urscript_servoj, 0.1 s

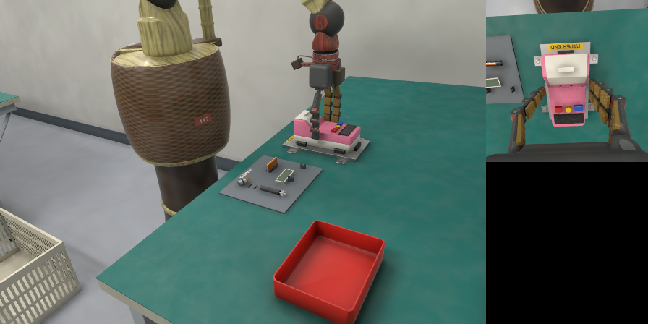R joints -22 24 40 90 0 27 2, 523 200 58, -1 -1 -100, -35 94 0, 96. Torso joints 295. Base. Camera 1178 -499 482, -74 48 -48, 58 81 -9
servoj([-0.3849, 0.4148, 0.7048, 1.5633, -0.0028, 0.4651, 0.0321])
rq_move(70)
set_torso([0.295])
set_base([0.000, 0.000, 0.0000])

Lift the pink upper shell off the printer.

rq_move(128)
